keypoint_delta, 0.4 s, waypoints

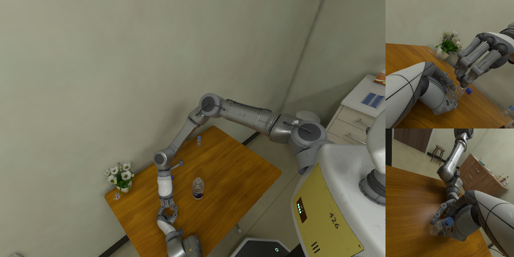R -116 929 483, 1 100 -1, 7 -1 -100, 16, tips 16 33 134, 25 66 135, 6 64 135, -11 60 131. L -114 985 477, 26 25 93, 96 0 -27, 22, tips 15 -28 135, 26 -66 136, 8 -66 136, -12 -47 60. Camera 1017, 0 67 74, 100 0 0

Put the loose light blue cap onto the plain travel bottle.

R503499501501500484499501514t497515495i498488496m500496499 L500501500486499505514499497t504474492i498513495m498513494r500501500
